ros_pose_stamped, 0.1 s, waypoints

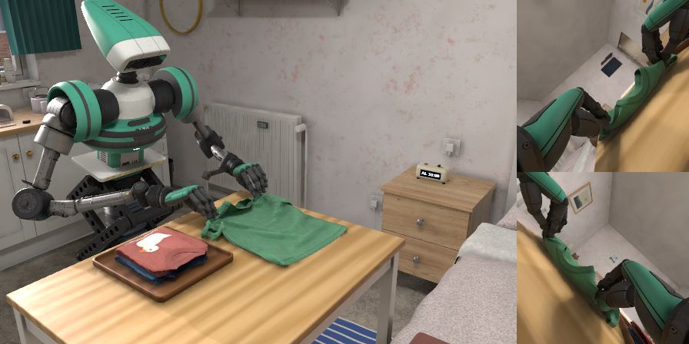R 535 -73 37, 77 18 -61, 51 39 77, 0, tips 15 42 125, 22 54 127, 4 51 126, -13 47 122, -28 49 109. L 536 121 39, 77 -17 -61, -52 37 -77, 0, tips 12 -44 123, 21 -49 125, 5 -52 127, -13 -47 122, -28 -49 109. Base. Camera 1448 -928 604, -61 72 -33, 76 65 -2
right_pose: {position: {x: 0.5349, y: -0.0735, z: 0.0367}, orientation: {x: 0.460, y: 0.770, z: 0.306, w: 0.320}}
right_gripper: {position: 0.0000}
right_thumb: {thumb_x: 0.0152, thumb_y: 0.0416, thumb_z: 0.1252}
right_index: {index_x: 0.0217, index_y: 0.0540, index_z: 0.1267}
right_middle: {middle_x: 0.0039, middle_y: 0.0506, middle_z: 0.1263}
right_ring: {ring_x: -0.0128, ring_y: 0.0473, ring_z: 0.1220}
right_little: {little_x: -0.0280, little_y: 0.0487, little_z: 0.1087}
left_pose: {position: {x: 0.5356, y: 0.1206, z: 0.0393}, orientation: {x: -0.469, y: 0.765, z: -0.306, w: 0.318}}
left_gripper: {position: 0.0000}
left_thumb: {thumb_x: 0.0125, thumb_y: -0.0443, thumb_z: 0.1235}
left_index: {index_x: 0.0215, index_y: -0.0485, index_z: 0.1251}
left_middle: {middle_x: 0.0052, middle_y: -0.0516, middle_z: 0.1269}
left_ring: {ring_x: -0.0127, ring_y: -0.0470, ring_z: 0.1218}
left_little: {little_x: -0.0275, little_y: -0.0487, little_z: 0.1091}
base: {forward: 0.0000, left: 0.0000, turn_left: 0.000}

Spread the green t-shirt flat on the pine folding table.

right_pose: {position: {x: 0.5309, y: -0.0811, z: 0.0343}, orientation: {x: 0.456, y: 0.765, z: 0.312, w: 0.331}}
right_thumb: {thumb_x: 0.0212, thumb_y: 0.0860, thumb_z: 0.0978}
right_index: {index_x: 0.0185, index_y: 0.0263, index_z: 0.1125}
right_middle: {middle_x: 0.0047, middle_y: 0.0367, middle_z: 0.1181}
right_ring: {ring_x: -0.0128, ring_y: 0.0480, ring_z: 0.1220}
right_little: {little_x: -0.0279, little_y: 0.0485, little_z: 0.1087}
left_pose: {position: {x: 0.5324, y: 0.1271, z: 0.0361}, orientation: {x: -0.467, y: 0.759, z: -0.310, w: 0.331}}
left_thumb: {thumb_x: 0.0215, thumb_y: -0.0838, thumb_z: 0.0983}
left_index: {index_x: 0.0182, index_y: -0.0248, index_z: 0.1127}
left_middle: {middle_x: 0.0049, middle_y: -0.0360, middle_z: 0.1178}
left_ring: {ring_x: -0.0126, ring_y: -0.0474, ring_z: 0.1217}
base: {forward: -0.0004, left: 0.0000, turn_left: 0.000}
